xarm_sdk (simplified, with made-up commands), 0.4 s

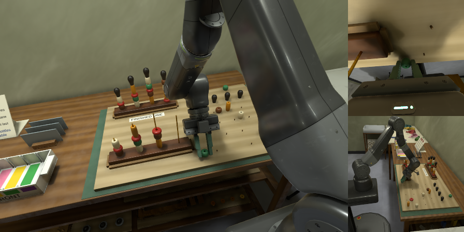R 408 71 39, -50 5 -86, -9 -100 0, 27. Base. Camera 16 243 533, 77 -16 -61, -27 -96 -9
arm.set_servo_cartesian([408.4, 71.2, 39.3, -179.7, 30.2, -5.1])
arm.set_gripper_position(207)
base.move(0.0, 0.0, 0.0)

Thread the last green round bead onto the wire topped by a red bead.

arm.set_servo_cartesian([423.1, 78.6, 113.0, -179.9, 29.9, -7.3])
arm.set_gripper_position(177)
base.move(-0.1, 0.0, 0.0)
